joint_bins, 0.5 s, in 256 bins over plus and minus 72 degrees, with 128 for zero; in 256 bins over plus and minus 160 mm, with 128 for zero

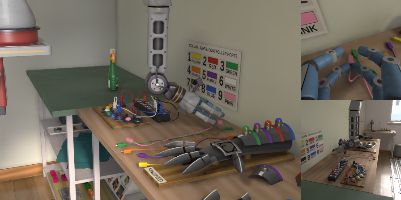R joints 2 82 98 18 -60 91, 811 -88 48, 82 -30 -50, -35 -94 -1, 26, tips 18 -21 147, 18 21 147, -18 8 145, -18 -9 144. Torso joints 599. Base. Camera 81 -1144 451, 39 88 -26, 92 -40 1

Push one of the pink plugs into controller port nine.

131 92 143 128 178 134 54 128 128 128 128 128 128 128 128 128 128 128 128 128 128 128 128
